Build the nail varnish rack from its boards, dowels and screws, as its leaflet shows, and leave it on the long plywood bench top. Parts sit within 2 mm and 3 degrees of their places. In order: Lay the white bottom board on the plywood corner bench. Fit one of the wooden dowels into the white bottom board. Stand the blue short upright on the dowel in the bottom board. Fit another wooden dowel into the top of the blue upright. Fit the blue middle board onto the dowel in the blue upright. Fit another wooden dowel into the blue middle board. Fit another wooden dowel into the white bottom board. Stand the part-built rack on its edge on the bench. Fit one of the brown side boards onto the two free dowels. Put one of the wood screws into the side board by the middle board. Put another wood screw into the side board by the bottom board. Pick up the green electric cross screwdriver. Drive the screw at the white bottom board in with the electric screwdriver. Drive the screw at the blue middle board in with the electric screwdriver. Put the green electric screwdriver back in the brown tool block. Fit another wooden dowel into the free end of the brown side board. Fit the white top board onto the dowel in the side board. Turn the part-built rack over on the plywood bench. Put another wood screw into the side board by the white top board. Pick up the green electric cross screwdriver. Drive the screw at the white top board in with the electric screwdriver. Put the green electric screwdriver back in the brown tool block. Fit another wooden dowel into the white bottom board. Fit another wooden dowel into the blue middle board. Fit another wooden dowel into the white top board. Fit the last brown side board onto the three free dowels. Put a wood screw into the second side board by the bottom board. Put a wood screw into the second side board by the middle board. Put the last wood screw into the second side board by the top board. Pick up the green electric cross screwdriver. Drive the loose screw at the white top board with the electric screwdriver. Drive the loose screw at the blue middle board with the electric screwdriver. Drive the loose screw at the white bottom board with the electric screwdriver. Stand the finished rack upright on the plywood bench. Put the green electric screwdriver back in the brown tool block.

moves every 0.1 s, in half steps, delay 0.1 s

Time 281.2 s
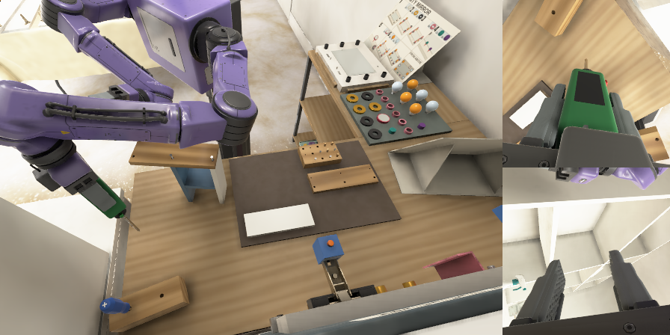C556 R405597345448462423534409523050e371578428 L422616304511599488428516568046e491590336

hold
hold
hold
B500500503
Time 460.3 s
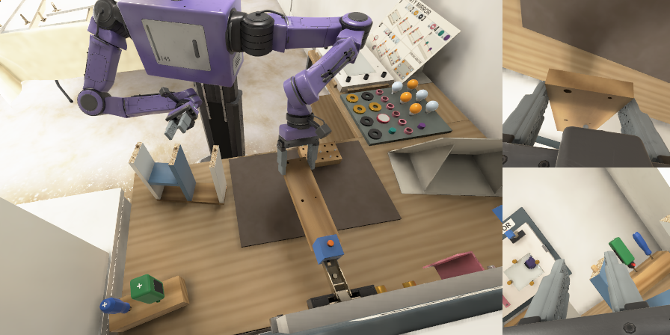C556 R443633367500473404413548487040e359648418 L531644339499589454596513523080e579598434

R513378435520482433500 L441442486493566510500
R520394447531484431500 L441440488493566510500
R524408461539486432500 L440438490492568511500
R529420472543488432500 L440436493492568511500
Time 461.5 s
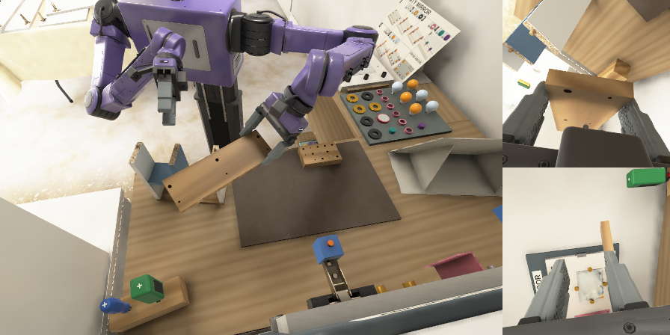C556 R454598344511520403485597518040e379635401 L501614335440578484552523418080e577597414

L452448504488562513500
L459456504490552510500
L470468503491540508500
L483480502495524506500
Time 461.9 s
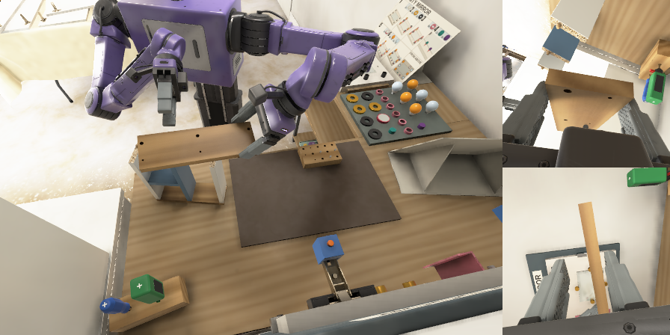C556 R454598344511519402485597518040e379635401 L493606336432574503518520404080e573593403

hold
hold
hold
hold
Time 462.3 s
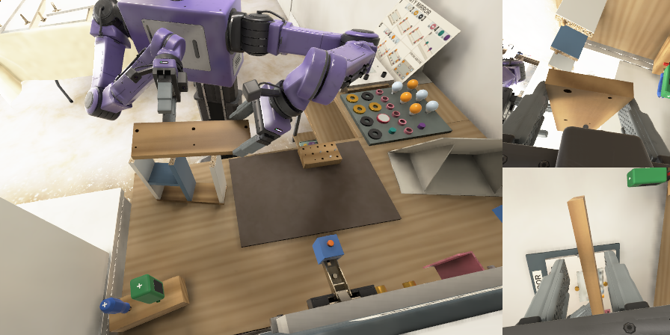C556 R454598344511519402485597518040e379635401 L492604336431572507511519402080e572592400

hold
L500500500500500503500
R500500497
R501504478
R504508455 L499498502
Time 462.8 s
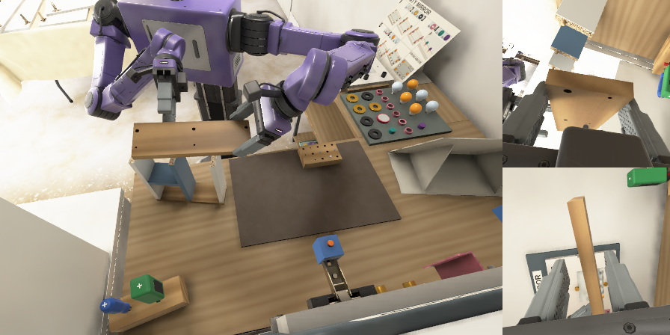C556 R454598343511519402485597518040e379635401 L492605336431572507511519402080e572592400

R506512432e515514506
R507514423
R506516425
R506514435
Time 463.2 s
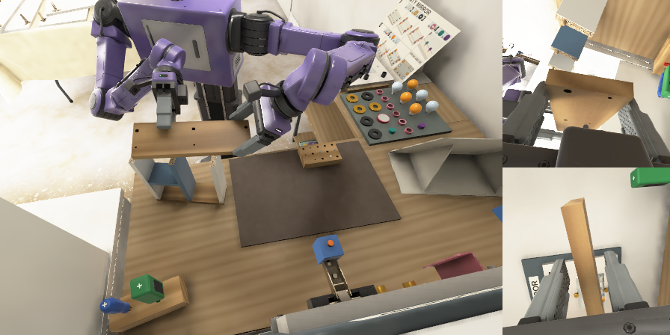C556 R455600332511520403485597518040e381636401 L492605336431572507511519402080e572592400

R505508456
R501504478
hold
hold
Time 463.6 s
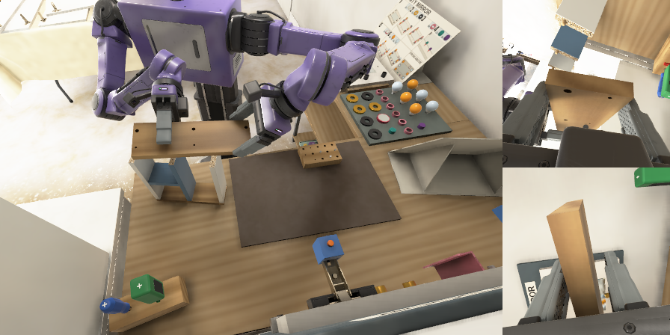C556 R456601325511519402485597518040e383637401 L492605336431572507511519402080e572592400

hold
hold
R502500501500500500460
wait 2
R499498502
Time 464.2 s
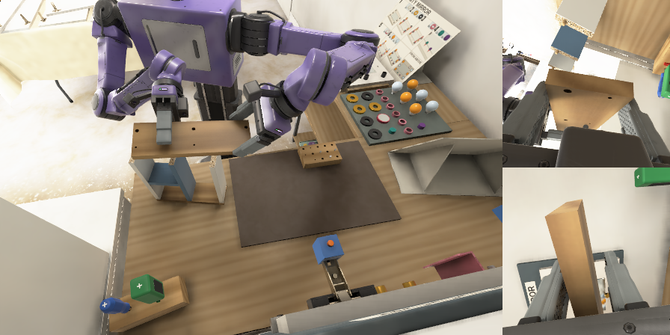C556 R456602325511519402485597518040e383637401 L492605336431572507511519402080e572592400

hold
hold
hold
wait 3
L500498500500500500515
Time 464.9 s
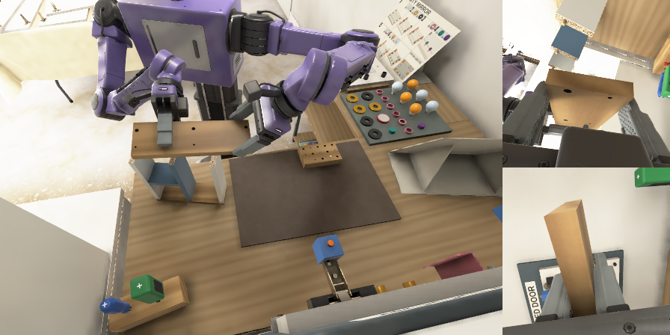C556 R456601325511519403485597518020e383637401 L492605336431572507511519402080e572592400

hold
hold
L499500502
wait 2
L509490502
L524474498
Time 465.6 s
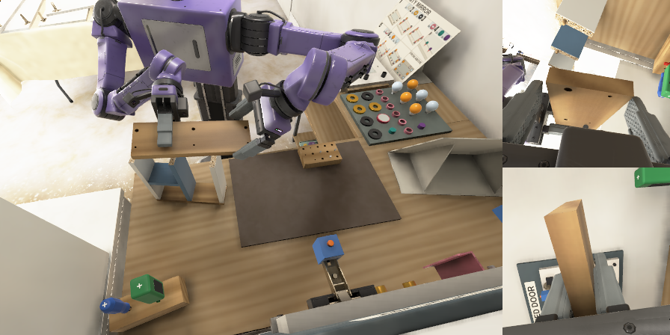C556 R456602325511519402485597518020e383637401 L492604336431572507511519402094e572592400

R503496500500500503500 L541456496
R508490496499500512500 L552444494
R515486494499498522500 L556440495501498498500
R517482490500498527500 L554442495503492500500
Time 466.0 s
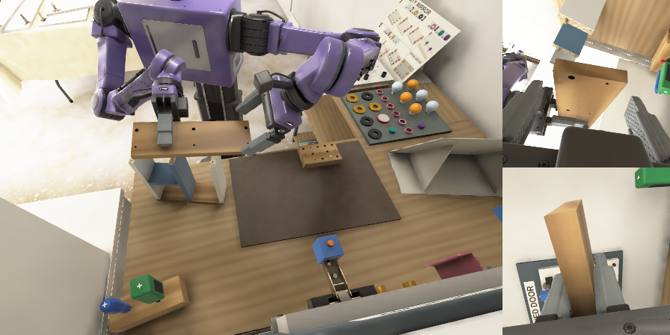C556 R456601325510520402483597518020e383636401 L497599335431572507511519402094e572592400

R523480490499498534500 L542454497504490498500
R527474488499496544500 L524472498503492500500
R532470487499496554500 L509488502
R534468485499494562500
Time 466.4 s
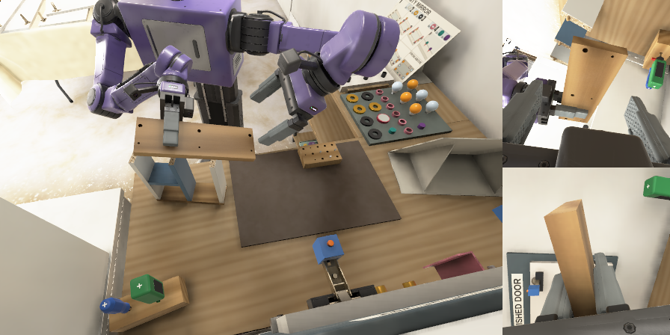C556 R460598323507521402463592517020e386628397 L505590335431572505515521403094e572590400

R534470485498494566500
R531474488499494569500e524434481
R526478492500494567500
R521484496499494564500
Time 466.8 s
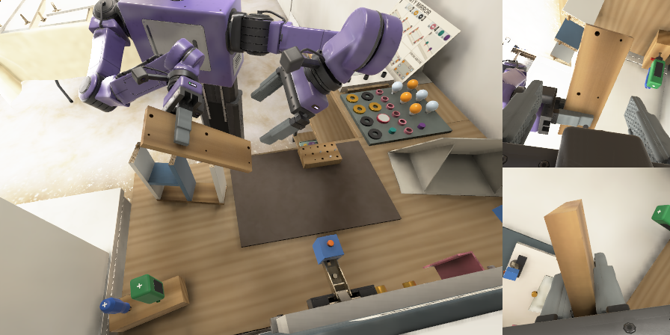C556 R466593320502521402431571514020e390616392 L505590335431572505515521404094e572590400

R517488498499494562500
R513492500499494554500
R509496502500496547500
R508498503500496540500
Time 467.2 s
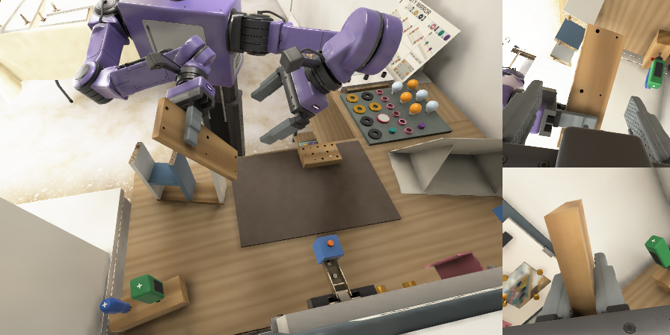C556 R469591319498521402409541511020e392607390 L505590335431572505515521403094e572590400

R505500504500496537500
R504502505500496537500
R501502506500498537500 L500498500501494498500
R501504506500498537500 L500496500507484498500
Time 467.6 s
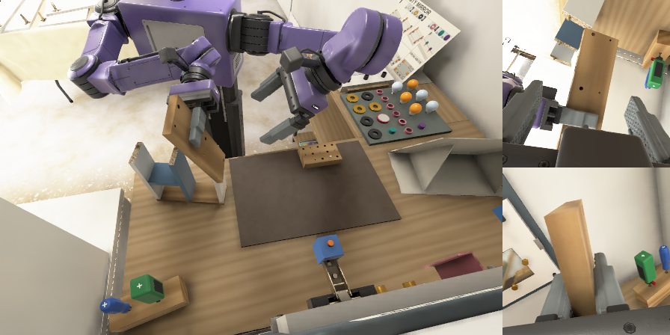C556 R470591320495519402402518508020e393601390 L505590335431572505515521403094e572590400

R501504508500496540500 L500496500510476497500
R500510510499496544500 L497498500511470498500
R498512513499496552500 L494502501512466497500
R495518516500496557500e494472501 L490504503515462496500
